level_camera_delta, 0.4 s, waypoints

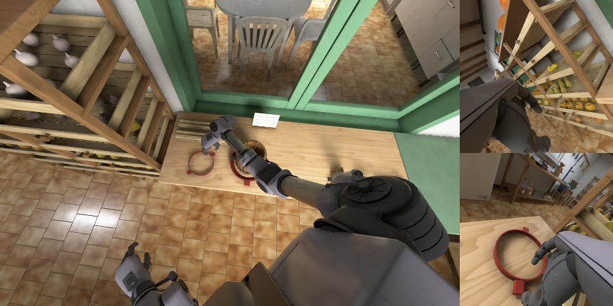R -106 810 342, 0 100 -3, -94 -1 -34, 29, tips 15 16 124, 23 77 125, 5 43 74, -11 40 66, -27 38 60. L -329 663 -122, -36 88 30, 67 47 -57, 24, tips 15 -19 124, 23 -74 126, 5 -44 74, -11 -40 66, -27 -37 59. Base. Head -41 68. Camera 876, 0 93 37, 100 0 0

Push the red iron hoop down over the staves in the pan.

R502506502503496502499t500500500i500500500m500500500r500500499l500500500 L499500500500500500501t500501499i500499500m500500500r500500500l500500499 B500500500 E501500
